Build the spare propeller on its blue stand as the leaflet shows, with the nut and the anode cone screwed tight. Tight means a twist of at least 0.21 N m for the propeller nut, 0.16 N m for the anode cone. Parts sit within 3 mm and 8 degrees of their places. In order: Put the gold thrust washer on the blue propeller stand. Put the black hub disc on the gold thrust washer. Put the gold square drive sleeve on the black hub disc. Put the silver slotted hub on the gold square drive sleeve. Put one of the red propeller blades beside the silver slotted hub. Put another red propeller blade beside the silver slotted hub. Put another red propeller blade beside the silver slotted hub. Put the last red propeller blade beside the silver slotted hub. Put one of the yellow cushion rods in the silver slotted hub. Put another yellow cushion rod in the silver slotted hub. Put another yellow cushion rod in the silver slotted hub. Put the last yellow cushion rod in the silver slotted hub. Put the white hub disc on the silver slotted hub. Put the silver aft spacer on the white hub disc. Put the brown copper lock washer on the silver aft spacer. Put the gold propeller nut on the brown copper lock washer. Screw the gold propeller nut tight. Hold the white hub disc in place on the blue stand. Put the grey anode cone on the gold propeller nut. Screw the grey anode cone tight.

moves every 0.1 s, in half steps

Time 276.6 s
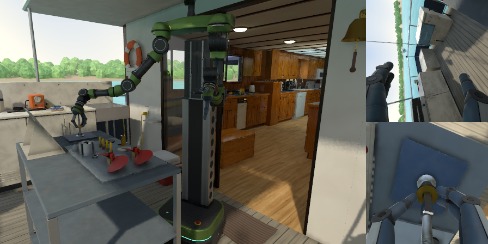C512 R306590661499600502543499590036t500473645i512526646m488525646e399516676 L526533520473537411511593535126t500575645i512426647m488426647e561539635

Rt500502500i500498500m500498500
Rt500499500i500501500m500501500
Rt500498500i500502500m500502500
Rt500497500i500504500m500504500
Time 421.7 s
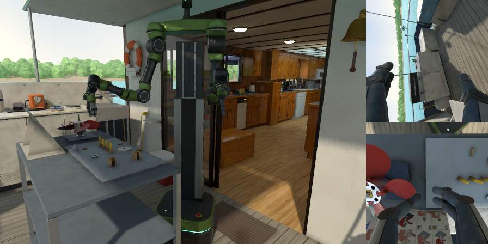C512 R345565627499600500573501431020t500481645i512518647m488518646e427535661 L557533545499537407501593537126t500575645i512426647m488426647e559539666

R597534378500480498500
R595536379500480500500
R595536379498480500500
R595538379498480499500
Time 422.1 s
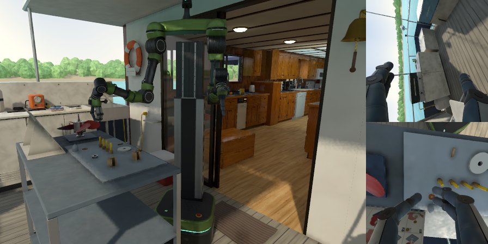C512 R361570607499600501580501440020t500481645i512518647m488518646e432536657 L557533545499537407501593537126t500575645i512426647m488426647e559539666

R595538379498480499500
R595542379500482498500
R593544379500482498500
R590546384500484498500
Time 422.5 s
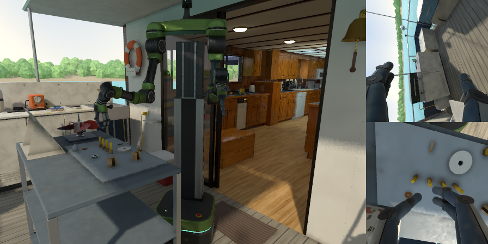C512 R377577587499600501586501449020t500481645i512518647m488518646e435535651 L557533545499537407501593537126t500575645i512426647m488426647e559539666

R586546392498484499500
R575544407498486500500
R561540425498490500500
R541534448
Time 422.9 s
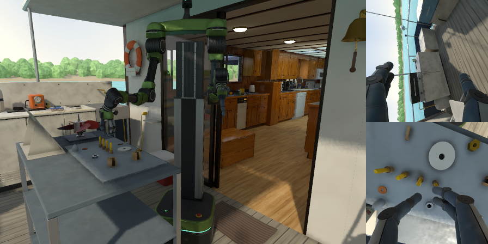C512 R390584571499600501590501456020t500481645i512518647m488518646e437532643 L557533545499537407501593537126t500575645i512426647m488426647e559539666

R525526469498496499500
R513518486
hold
hold
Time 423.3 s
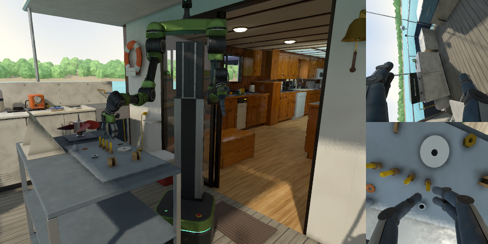C512 R393587566500600500591500458020t500481645i512518647m488518646e438531640 L557533545499537407501593537126t500575645i512426647m488426647e559539666

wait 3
R499500502
hold
R499500502
hold
hold
R500514502
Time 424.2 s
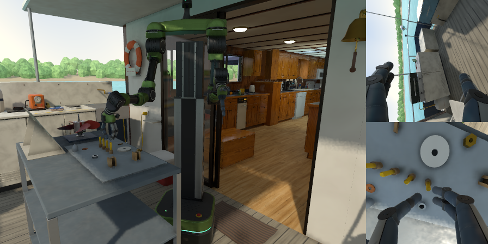C512 R393587566500600500591500458020t500481645i512518647m488518646e438531640 L557533545499537407501593537126t500575645i512426647m488426647e559539666

R503528503
R503540505
R503544503
R501538504
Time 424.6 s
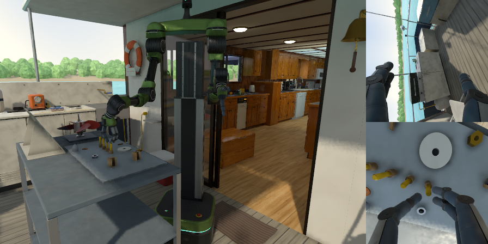C512 R393593567500600500591500458020t500481645i512518647m488518646e438531641 L557533545499537407501593537126t500575645i512426647m488426647e559539666

R500528502
R500516502
hold
hold
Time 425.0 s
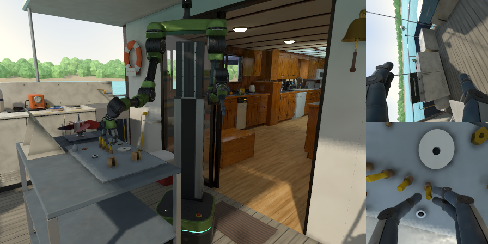C512 R393596567500600500591500458020t500481645i512518647m488518646e438531640 L557533545499537407501593537126t500575645i512426647m488426647e559539666

hold
Rt500504500i500495500m500496500
Rt500505500i500494500m500495500
Rt500505500i500494500
Rt500505500i500494500m500495500
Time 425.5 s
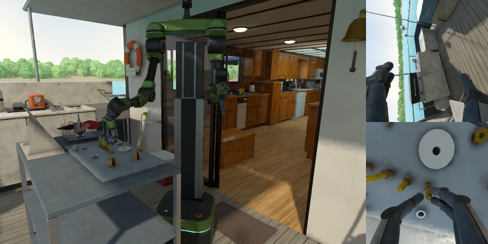C512 R393596567500600500591500458011t500486646i512513647m488513647e438531640 L557533545499537407501593537126t500575645i512426647m488426647e559539666

Rt500505500i500494500m500495500
Rt500505500i500494500m500495500
Rt500505500i500494500m500495500
Rt500500499i500498499m500495500
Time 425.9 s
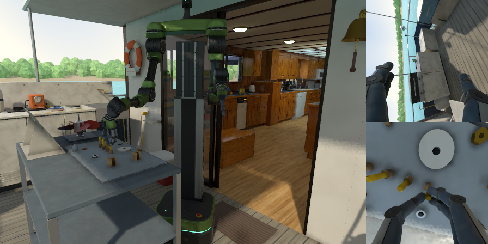C512 R393596567500600500591500458002t500490646i512508648m488509647e438531640 L557533545499537407501593537126t500575645i512426647m488426647e559539666

Rt500503498i500497498m500498499
hold
hold
Rt500503499
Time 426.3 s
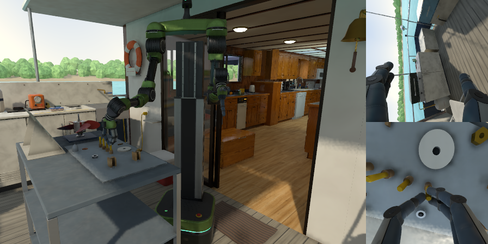C512 R393596567500600500591500458002t500489645i512508647m488509647e438531640 L557533545499537407501593537126t500575645i512426647m488426647e559539666

R500500502
R500494502
R500486502
R500470502
R500458502
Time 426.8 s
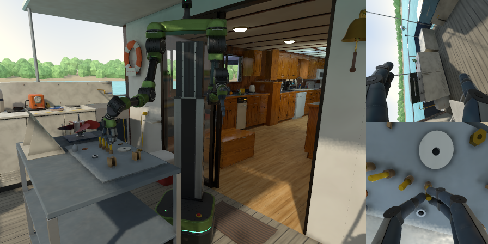C512 R393594567500600500591500458002t500490645i512508647m488509647e438531641 L557533545499537407501593537126t500575645i512426647m488426647e559539666

R500458502
R500466502
R500480502
hold
